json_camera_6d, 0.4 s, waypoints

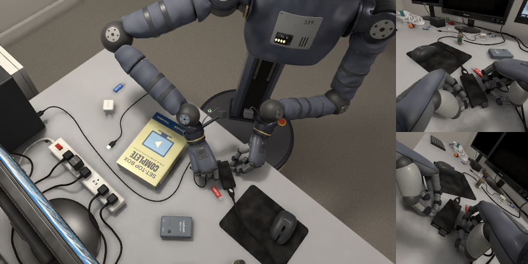R 43 137 1100, 12 59 80, 34 73 -59, 0, tips 18 35 106, 20 56 109, 7 45 63, -10 42 56, -22 42 51. L 118 114 1107, -67 48 57, -24 -86 44, 0, tips 17 -40 121, 17 -54 122, 7 -43 70, -9 -40 62, -21 -39 56. Base. Camera 1028, 7 -47 -88
{"right": {"position": [0.043, 0.137, 1.100], "rotation": [0.934, -0.342, 0.106, 0.336, 0.734, -0.591], "gripper": 0.000, "thumb": [0.018, 0.035, 0.106], "index": [0.020, 0.056, 0.109], "middle": [0.007, 0.045, 0.063], "ring": [-0.010, 0.042, 0.056], "little": [-0.022, 0.042, 0.051]}, "left": {"position": [0.118, 0.114, 1.107], "rotation": [-0.706, -0.160, -0.690, -0.240, -0.863, 0.445], "gripper": 0.000, "thumb": [0.017, -0.040, 0.121], "index": [0.017, -0.054, 0.122], "middle": [0.007, -0.043, 0.070], "ring": [-0.009, -0.040, 0.062], "little": [-0.021, -0.039, 0.056]}, "base": [0.000, 0.000, 0.000]}

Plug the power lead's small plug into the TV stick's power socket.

{"right": {"position": [0.043, 0.137, 1.099], "rotation": [0.911, -0.392, 0.127, 0.387, 0.705, -0.594], "gripper": 0.000, "thumb": [0.019, 0.043, 0.103], "index": [0.020, 0.049, 0.104], "middle": [0.007, 0.044, 0.063], "ring": [-0.011, 0.042, 0.057], "little": [-0.021, 0.041, 0.051]}, "left": {"position": [0.118, 0.114, 1.107], "rotation": [-0.706, -0.159, -0.690, -0.240, -0.863, 0.444], "gripper": 0.018, "thumb": [0.014, -0.022, 0.125], "index": [0.014, -0.068, 0.126], "middle": [0.007, -0.043, 0.072], "ring": [-0.009, -0.040, 0.064], "little": [-0.021, -0.039, 0.059]}, "base": [0.000, 0.000, 0.000]}
